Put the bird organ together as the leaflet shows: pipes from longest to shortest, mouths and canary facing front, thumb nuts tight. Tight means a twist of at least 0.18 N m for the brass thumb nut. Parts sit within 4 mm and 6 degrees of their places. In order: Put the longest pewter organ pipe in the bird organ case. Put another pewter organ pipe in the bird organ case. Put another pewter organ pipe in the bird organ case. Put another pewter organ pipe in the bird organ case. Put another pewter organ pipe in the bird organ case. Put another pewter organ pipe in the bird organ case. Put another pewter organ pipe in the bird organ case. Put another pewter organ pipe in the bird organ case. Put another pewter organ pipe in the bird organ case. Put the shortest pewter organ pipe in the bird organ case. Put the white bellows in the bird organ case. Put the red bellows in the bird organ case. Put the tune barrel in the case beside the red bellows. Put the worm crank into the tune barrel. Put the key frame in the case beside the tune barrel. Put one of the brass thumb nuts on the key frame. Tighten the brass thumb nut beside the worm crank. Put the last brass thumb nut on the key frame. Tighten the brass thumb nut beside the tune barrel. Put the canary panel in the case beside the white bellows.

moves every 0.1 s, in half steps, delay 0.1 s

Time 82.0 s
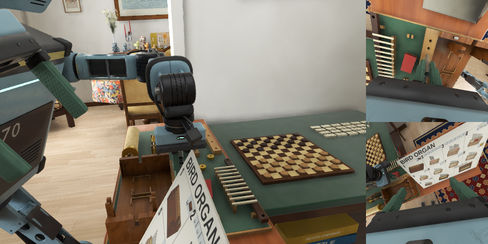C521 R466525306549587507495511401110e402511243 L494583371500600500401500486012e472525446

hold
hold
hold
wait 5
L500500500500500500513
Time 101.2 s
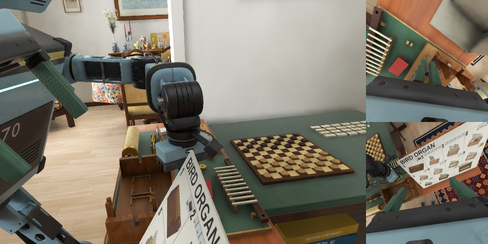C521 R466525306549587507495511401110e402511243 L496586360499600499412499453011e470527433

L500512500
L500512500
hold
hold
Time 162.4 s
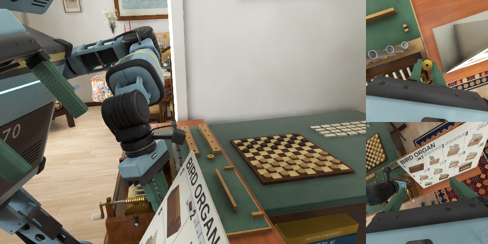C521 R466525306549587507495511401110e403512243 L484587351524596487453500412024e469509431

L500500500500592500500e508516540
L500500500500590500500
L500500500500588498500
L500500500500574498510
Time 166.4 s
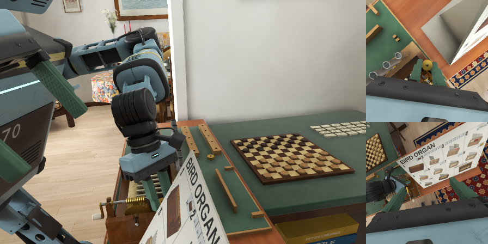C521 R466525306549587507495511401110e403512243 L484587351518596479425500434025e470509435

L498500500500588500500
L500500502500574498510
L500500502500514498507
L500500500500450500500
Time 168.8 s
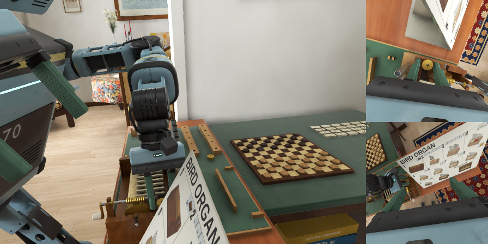C521 R466525307549587507495511401110e403512243 L484587351507596473403500474032e471515441

L500498498500412500500
L500500500500410500500
L500500502500404500500
L502500502500398500500
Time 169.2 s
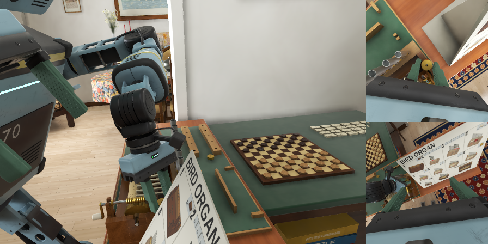C521 R466525306549587507495511401110e403512243 L484587351522596484440500420032e470509435

L500500500500392500500e485492443
L500500500500388500500
L500500500500438500490
L500502502500530500500
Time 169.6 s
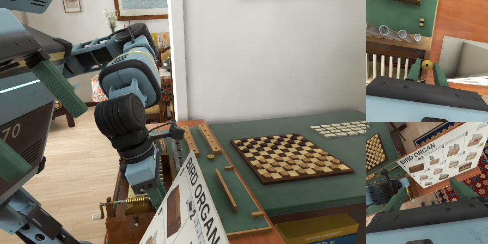C521 R465525306549587507495511401110e403511243 L484587351527596504513500401030e467507423

L502500500500592500500
L500500500500608498494e513498553
L500500500500606498500
L500500500500600500500
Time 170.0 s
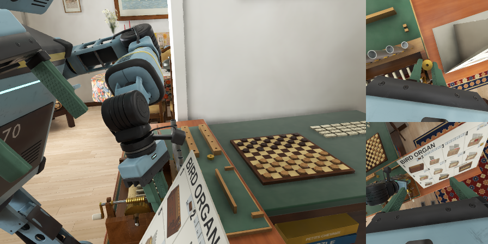C521 R466525307549587507495511401110e403512243 L484587351525596490462500407025e469507430

L500500500500594500500
L500500500500588500500
L500500500500586500500
L500500500500574498510
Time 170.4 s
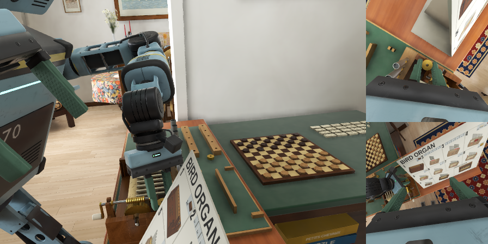C521 R466525306549587507495511401110e403512243 L484587351510596474407500462024e471512439

L500500500500514498507
L500500500500450500500e497476488
L498500500500420500500
L500500500500412500500
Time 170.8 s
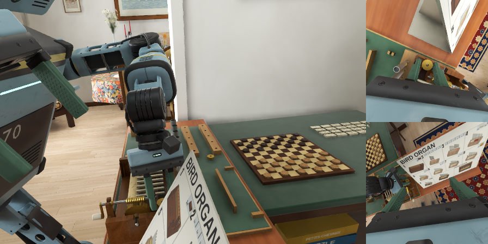C521 R466525307549587507495511401110e403512243 L484587351511596475409500459031e471513440

L502498500500410500500
L502500500500406500500
L502500500500398500500e485480445
L500500500500398500500
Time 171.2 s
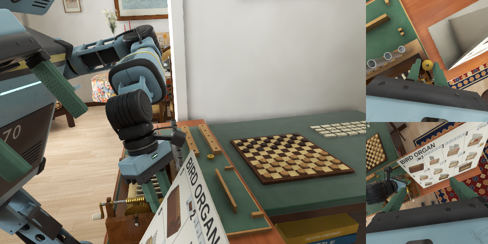C521 R466525307549587507495511401110e403512243 L484587352524596488456500410031e469508432

L500498500500406500500
L498502502500432500500
L500500500500468500500
hold
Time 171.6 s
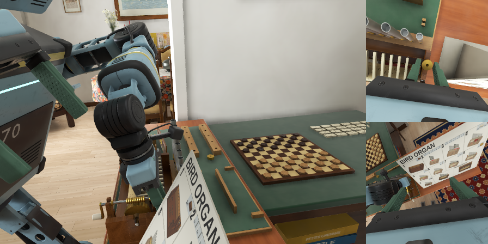C521 R466525306549587507495511401110e403512243 L484587352527596504514500401031e466507422

hold
L500500500500546500490
L500500500500592500500
L500500500500606500500
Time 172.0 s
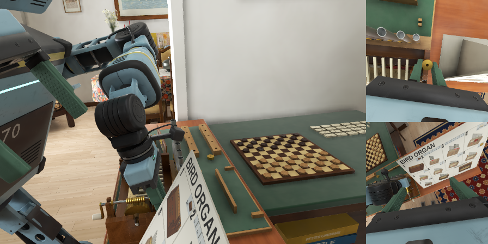C521 R465525306549587507495511401110e403512243 L484587352527596498492500400024e467507424

L500500500500604500496
L500500500500600500500e512512549
L500500500500596500500
L500500500500592500500
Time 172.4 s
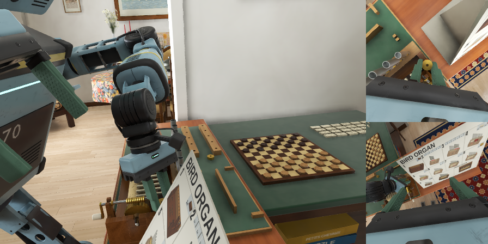C521 R466525306549587507495511401110e403512243 L484587351518596479425500434023e470509435

L500500500500588500500
L500500500500576498510
L500500500500514498508
L500500500500450500500e495472484
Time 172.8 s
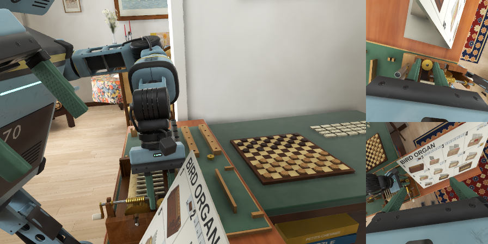C521 R466525306549587507495511401110e403512243 L484587351504596473401500485033e472515441

L500500498500420500500
L500500500500412500500
L500502502500410500500
L502498502500404500500
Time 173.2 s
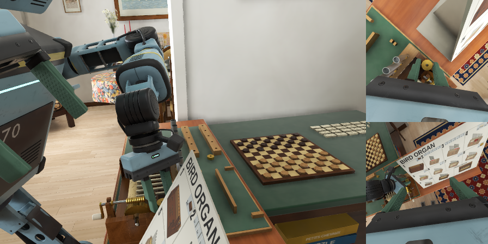C521 R465525306549587507495511401110e403512243 L484588351518596480427500432031e470509437

L500498500500398500500
L500500500500392500500e483488439
L502500500500388500500
L500500500500438500490
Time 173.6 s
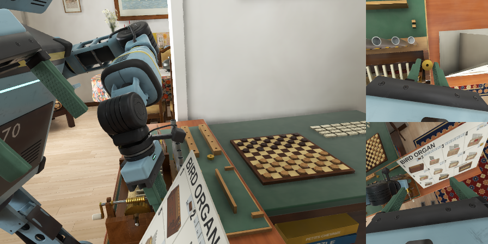C521 R466525306549587507495511401110e403511243 L484587352527596496485500401031e467506426

L498502500500530500500
L500500502500592500500
L500500500500608500500
L500500500500606500500
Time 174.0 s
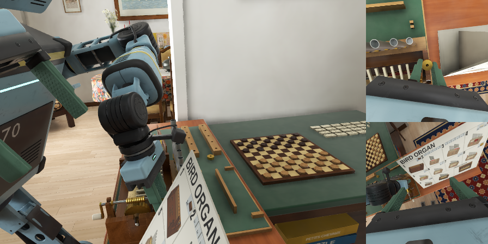C521 R466525306549587507495511401110e402511243 L484587351526596492470500405024e468506427

L500500500500598500496
L500500500500592500500
L498500500500590500500
L498500500500588498500
